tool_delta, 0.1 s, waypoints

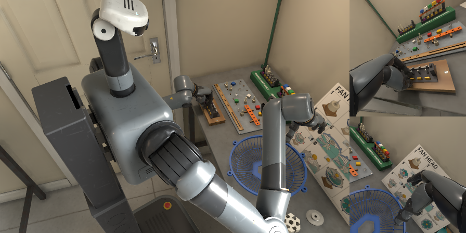R 390 704 575, 0 100 0, 86 0 51, 96, tips 17 -13 122, 29 106 123, 6 107 125, -18 107 121. L 95 867 904, 11 99 0, -73 8 -68, 0, tips 16 -38 124, 24 -58 124, 6 -44 67, -13 -41 59. Base. Camera 897, -5 72 69, 100 7 0

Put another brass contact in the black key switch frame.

R501500500 L501498480499501499500t500500500i500499500m500500500r500500500 B500500500
